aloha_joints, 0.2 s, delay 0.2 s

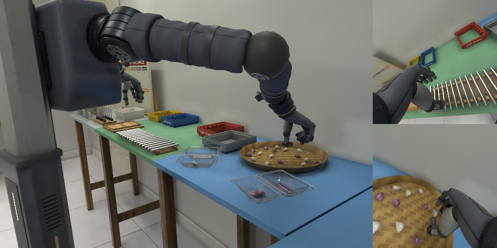R joints 54 72 -76 96 39 -53 73, 539 -467 49, 0 0 -100, 87 -49 0, 19, tips 17 23 106, 17 70 107, 7 44 74, -10 40 66, -21 39 59. L joints 80 69 -88 142 45 -78 78, 420 220 185, 0 0 -100, -100 0 0, 60, tips 15 -10 124, 21 -84 125, 4 -84 125, -12 -85 122, -27 -87 109. Torso joints 698. Camera -387 -807 352, 73 65 -22, 66 -75 -5
[1.391, 1.200, -1.542, 2.473, 0.794, -1.367, 1.355, 0.62, 0.015, -0.010, 0.124, 0.021, -0.084, 0.125, 0.004, -0.084, 0.125, -0.012, -0.085, 0.122, -0.027, -0.087, 0.109, 0.938, 1.263, -1.329, 1.681, 0.684, -0.931, 1.269, 0.19, 0.017, 0.023, 0.106, 0.017, 0.070, 0.107, 0.007, 0.044, 0.074, -0.010, 0.040, 0.066, -0.021, 0.039, 0.059, 0.698]

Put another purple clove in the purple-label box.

[1.389, 1.200, -1.543, 2.473, 0.791, -1.366, 1.356, 0.62, 0.015, -0.009, 0.124, 0.021, -0.085, 0.125, 0.004, -0.084, 0.125, -0.012, -0.085, 0.122, -0.027, -0.087, 0.109, 0.953, 1.147, -1.370, 1.544, 0.641, -0.951, 1.362, 0.20, 0.016, 0.023, 0.106, 0.016, 0.069, 0.107, 0.007, 0.044, 0.074, -0.010, 0.041, 0.065, -0.021, 0.039, 0.058, 0.698]
